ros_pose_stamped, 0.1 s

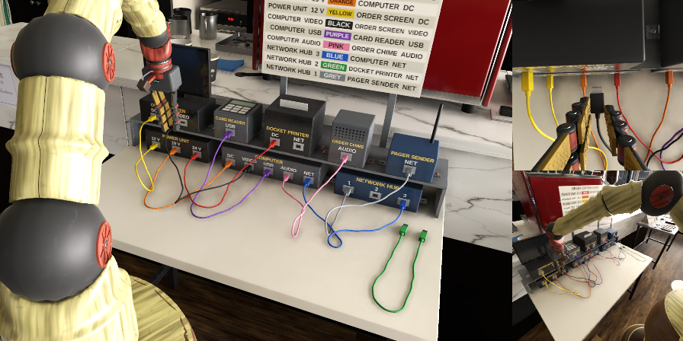R 575 554 150, 17 7 -98, 40 -92 0, 19. Base. Camera -83 -434 682, 62 60 -51, 71 -70 3
pose: {position: {x: 0.5748, y: 0.5543, z: 0.1500}, orientation: {x: -0.975, y: -0.202, z: -0.088, w: 0.016}}
gripper: {position: 0.0188}
base: {forward: 0.0000, left: 0.0000, turn_left: 0.000}

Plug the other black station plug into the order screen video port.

pose: {position: {x: 0.5920, y: 0.5612, z: 0.1444}, orientation: {x: -0.974, y: -0.204, z: -0.092, w: 0.018}}
gripper: {position: 0.0000}
